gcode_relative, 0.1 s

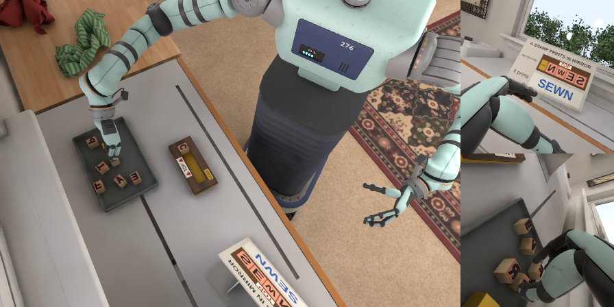R 549 -421 846, 37 -18 -91, 50 86 3, 21, tips 12 16 104, 13 63 105, 5 36 62. L 328 272 882, 33 -87 -36, -94 -33 -9, 81, tips 13 10 103, 18 -89 104, 3 -89 105. Base. Camera 731 44 1673, -39 -18 -90, -49 87 4

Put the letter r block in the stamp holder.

T1 G91 G1 X0.0 Y0.0 Z-7.0 A0.0 B0.0 C0.0 S21.0
